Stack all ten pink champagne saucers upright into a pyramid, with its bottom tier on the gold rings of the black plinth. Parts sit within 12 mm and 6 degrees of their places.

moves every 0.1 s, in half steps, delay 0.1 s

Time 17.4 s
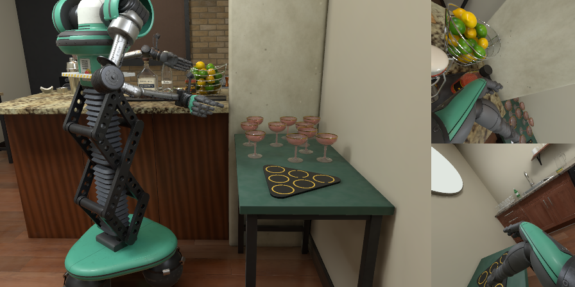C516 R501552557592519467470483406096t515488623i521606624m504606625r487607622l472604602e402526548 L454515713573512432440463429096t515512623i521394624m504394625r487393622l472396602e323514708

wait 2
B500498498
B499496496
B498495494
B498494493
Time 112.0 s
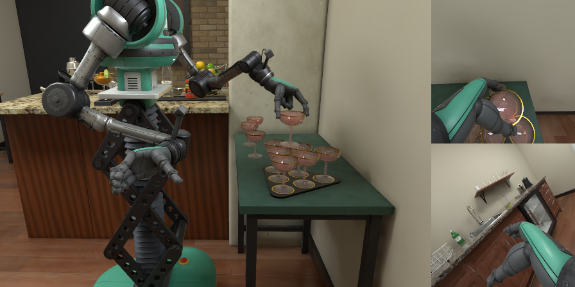C516 R467561398529519406407483468096t515488623i521606624m504606625r487607622l472604602e400533468 L561552509514586451404499471083t515501625i524404626m506403625r490457556l478458551e486535595

L500520500
L500520500498502499500
L500520500498502499500e497502510
L500516500
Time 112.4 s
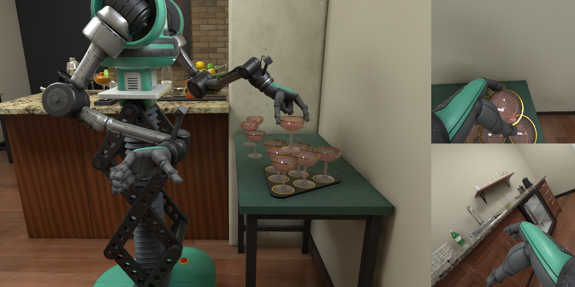C516 R467561398529519406407483468096t515488623i521606624m504606625r487607622l472604602e400533468 L561556509514586450404500473083t515501625i524404626m506403625r490457556l478458551e485536596

L499512502
L499508502
L500504500
hold
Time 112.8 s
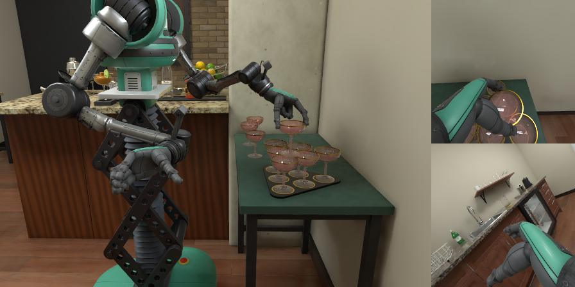C516 R467560398529519406407483468096t515488623i521606624m504606625r487607622l472604602e399533468 L561559509514585450404500473083t515501625i524404626m506403625r490457556l478458551e484537597

hold
hold
R500500500
Lt500493501i500504501m500504500
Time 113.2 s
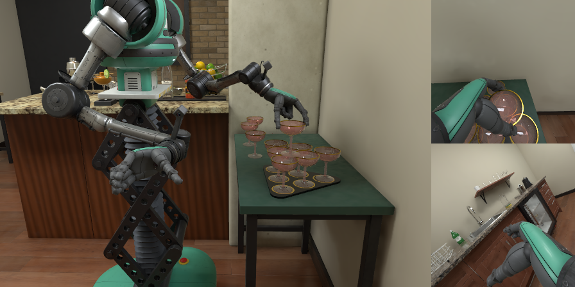C516 R467561398529519406407483468096t515488623i521606624m504606625r487607622l472604602e399533468 L561559509514585450404500473083t515501625i524404626m506403625r490457556l478458551e484537596

Lt499500500i500501500m500501500
Lt500501500i500499500m500499500
Lt500501500i500498500m500498500
Lt500501500i500498500m500497500
L500498500t500502500i500497500m500497500
Lt500505499i500496499m500495500r500500503l500501503
Lt500505499i500496499r500501504
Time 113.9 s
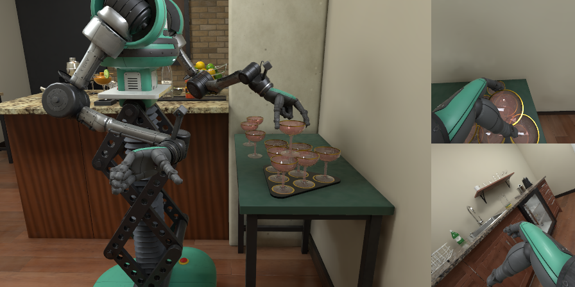C516 R467561398529519406407483468096t515488623i521606624m504606625r487607622l472604602e399533468 L561559509514585450404500473091t515505625i524399626m506399625r490457556l478458551e484537596

Lm500497500r500502507l501502506
Ll500501504
Lt500501500r500499503l500500503
L500494503t500503499i500498500m500498500r500500502l500500502
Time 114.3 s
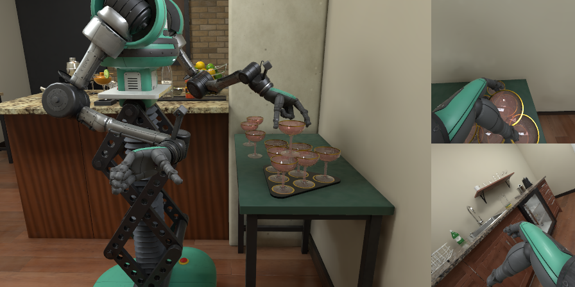C516 R467561398529519406407483468096t515488623i521606624m504606625r487607622l472604602e399533468 L561559509514585450404500473096t515510624i524396625m506396625r490459563l478460557e484537596

L499486507r500500502
L495482522r500501502
L490484541l501500501
L484494561
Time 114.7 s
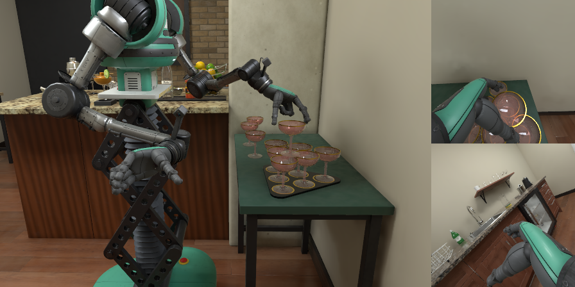C516 R467561398529519406407483468096t515488623i521606624m504606625r487607622l472604602e399533468 L561556512514585450404500473096t515512623i524394624m506394625r490459565l478460558e484537598

L478506580e471500574
L477514592500502500500e462494588
L476522599503504500500e454488591
L475528603504504501500e451480592
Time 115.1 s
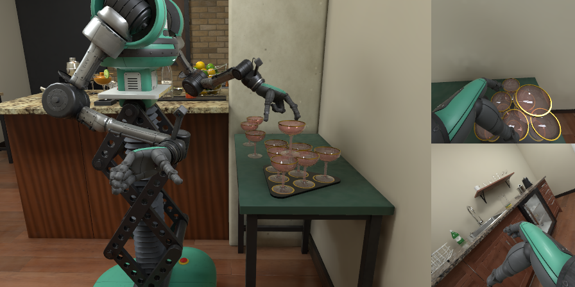C516 R467561398529519406407483468096t515488623i521606624m504606625r487607622l472604602e399533468 L556558530514585450403501474096t515512623i524394624m506394625r490459566l479460559e478537613

L474532602503504503500e450472590
L475532601503506503500e448462586
L476532602503506500500e449454582
L476532602503504500500e452446577
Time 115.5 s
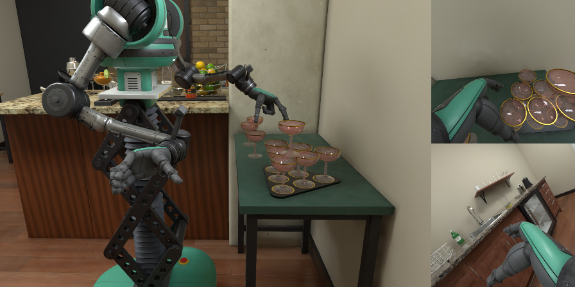C516 R467560398529519406407483468096t515488623i521606624m504606625r487607622l472604602e399533468 L550565553511587452402500478096t515512623i524394624m506394625r490459566l479460559e467531633

L475534601504504501500e458438571
L476532599504504501500
L477530595503504503500
L480528584502504501500
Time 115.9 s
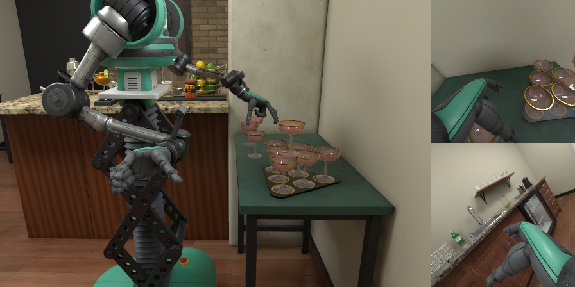C516 R467561398529519406407483468096t515488623i521606624m504606625r487607622l472604602e399533468 L545572574509588454402501481096t515512623i524394624m506394625r490459566l479460559e457517649

L483524571
L487518554
L490512538
L494508523
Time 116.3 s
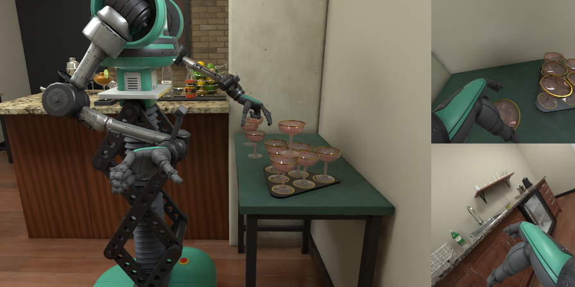C516 R467561398529519406407483468096t515488623i521606624m504606625r487607622l472604602e399533468 L542577588508588454402500483096t515512623i524394624m506394625r490459566l479460559e452506656

hold
hold
hold
hold
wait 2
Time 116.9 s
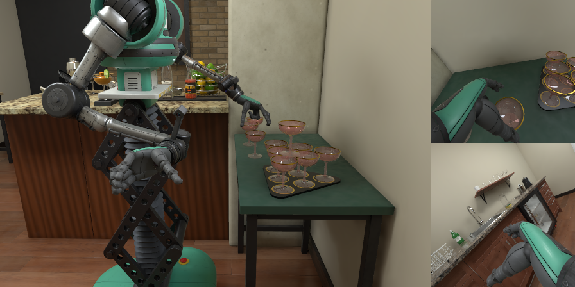C516 R467561398529519406407483468096t515488623i521606624m504606625r487607622l472604602e399533468 L541578590508588454402500483096t515512623i524394624m506394625r490459566l479460559e451504657

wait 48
L500502500
L498510499
L498520496502500501500
L500528497
L501532498
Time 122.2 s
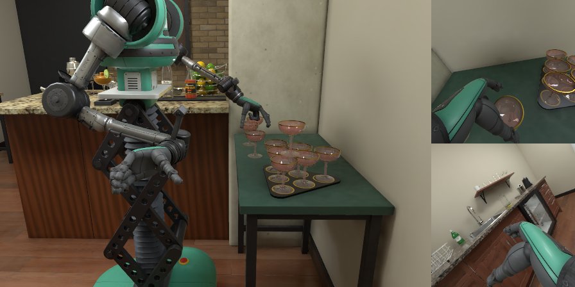C516 R467561398529519406407483468096t515488623i521606624m504606625r487607622l472604602e399533468 L541580590508589454402500483096t515512623i524394624m506394625r490459566l479460559e451506657

L498530499500502500500
L498526499t500492502i500505501m500503500
L500520500t500486502i500511501m500509500
L500512500t500485501i500514501m500512500
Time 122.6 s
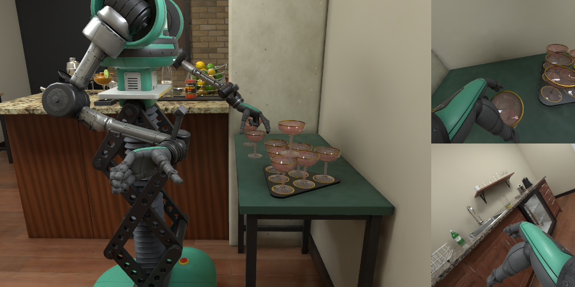C516 R467561398529519406407483468096t515488623i521606624m504606625r487607622l472604602e399533468 L541587590507589454401500483096t515511623i524396625m506395625r490459566l479460559e451510654

L500506500t500495500m500512500
Li499501500m500499500
Lt500490502i499502501m500500501r500500498l500500499
Lt500482502i499504501m500503500r500500497l500500497
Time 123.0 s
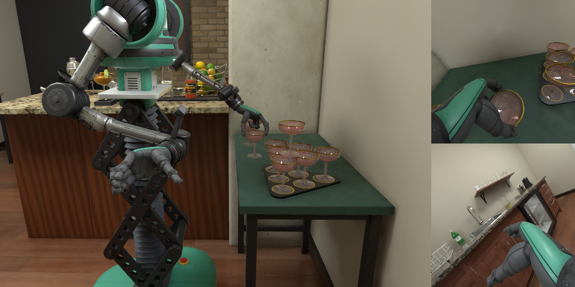C516 R467561398529519406407483468096t515488623i521606624m504606625r487607622l472604602e399533468 L541588590508589454401500483084t515504624i524405625m506404625r490459566l479460559e451511654

Li499507501m500507500
Li499510501m500509500r500500497l501500498
Lr500500497l501499498
Ll501499498
L500500500t499484501r500500497l500500498
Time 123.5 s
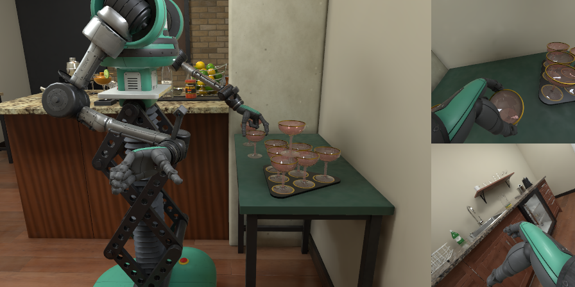C516 R467561398529519406407483468096t515488623i521606624m504606625r487607622l472604602e399533468 L541588590507589454401500483082t516501625i524404625m506403625r490460561l479460555e451511654

L500496500l500500498
L501488498
L505474494r500499498l500499498
L509460489
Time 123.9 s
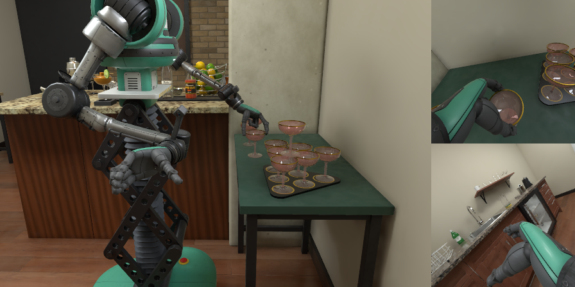C516 R467561398529519406407483468096t515488623i521606624m504606625r487607622l472604602e399533468 L541587589507589455401500483082t514501625i524404625m506403625r490460559l479460553e451511654

L515444481
L519432474500502500500t502484501r500499499l500499499
L522420469500506500500
L527410463500508500500
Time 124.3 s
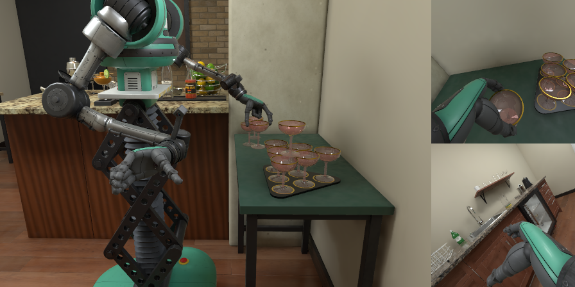C516 R467561398529519406407483468096t515488623i521606624m504606625r487607622l472604602e399533468 L544574585507589455401500484082t514501625i524404625m506403625r490458557l478458551e453508655

L534410452500512500500r499499499
L540416445500516500500
L546430434500518500500e562524471
L552444426499518502500
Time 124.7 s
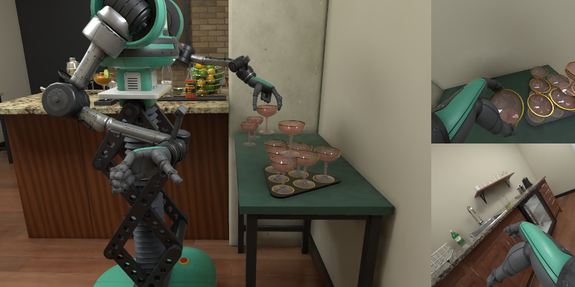C516 R467561398529519406407483468096t515488623i521606624m504606625r487607622l472604602e399533468 L552556574503589455400500494082t515501625i524404625m506403626r490458556l478458551e462508654

L557460420499516502500
L561474416500516500500
L561486413500518497500
L561494413498518499500
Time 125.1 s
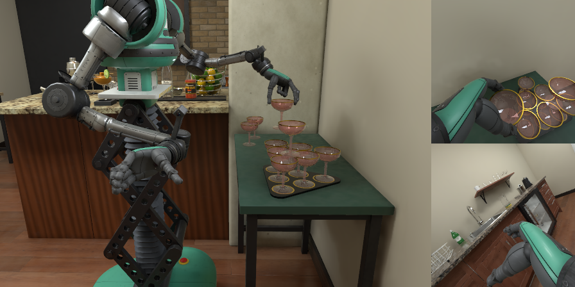C516 R467561398529519406407483468096t515488623i521606624m504606625r487607622l472604602e399533468 L564548556496589455400499507082t515501625i524404625m506403626r490457556l478458551e478516641

L561502413500516500500
L561506413501514498500
L558508419500512497500
L552508426498508499500
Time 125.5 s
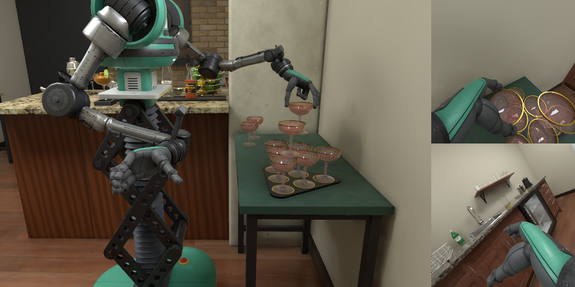C516 R467561398529519406407483468096t515488623i521606624m504606625r487607622l472604602e399533468 L577549537490589456402499520082t515501625i524404625m506403626r490457556l478458551e494519623

L544508440
L535508451500500497500
L524508468500500497500
L515508481
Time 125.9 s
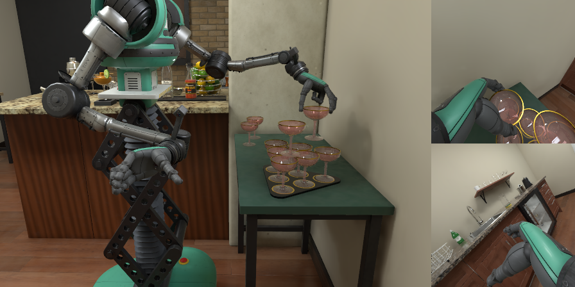C516 R467561398529519406407483468096t515488623i521606624m504606625r487607622l472604602e399533468 L586551524489589456403499524082t515501625i524404625m506403626r490457556l478458551e503517608

L509506492
hold
hold
hold
